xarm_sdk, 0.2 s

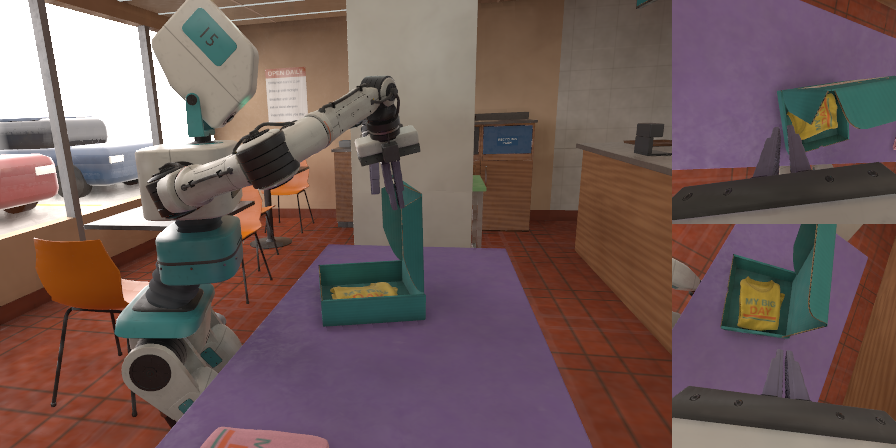R 531 -198 324, 20 28 -94, 98 -3 20, 5. L 545 203 287, 0 -26 -97, -1 -97 26, 13. Base. Camera 321 -1222 529, 6 97 -23, 100 -8 -4
right.set_servo_cartesian([531.3, -197.6, 324.3, 168.0, -16.2, 91.7])
right.set_gripper_position(33)
left.set_servo_cartesian([545.1, 203.1, 287.4, 165.0, 0.0, -0.6])
left.set_gripper_position(89)
base.move(0.0, 0.0, 0.0)

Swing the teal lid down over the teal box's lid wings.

right.set_servo_cartesian([543.0, -200.6, 308.5, 172.7, -15.8, 90.9])
right.set_gripper_position(50)
left.set_servo_cartesian([545.2, 203.2, 287.2, 165.0, 0.1, -0.6])
